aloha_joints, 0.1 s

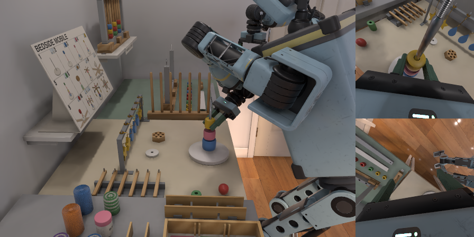R joints 148 64 -101 121 -70 98 -31, 404 -298 322, 0 0 -100, -100 3 0, 110. L joints 135 -7 -128 120 -87 99 6, 359 135 140, 33 73 -60, 91 -41 1, 40. Torso joints 403. Base. Camera -172 1002 653, 56 -70 -43, -78 -62 -1
[2.354, -0.121, -2.238, 2.089, -1.527, 1.734, 0.101, 0.37, 2.580, 1.113, -1.759, 2.112, -1.219, 1.702, -0.540, 1.00, 0.403, 0.000, 0.000, 0.000]

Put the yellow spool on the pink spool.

[2.343, -0.126, -2.244, 2.083, -1.533, 1.730, 0.104, 0.35, 2.580, 1.113, -1.759, 2.112, -1.219, 1.702, -0.540, 1.00, 0.403, 0.000, 0.000, 0.000]
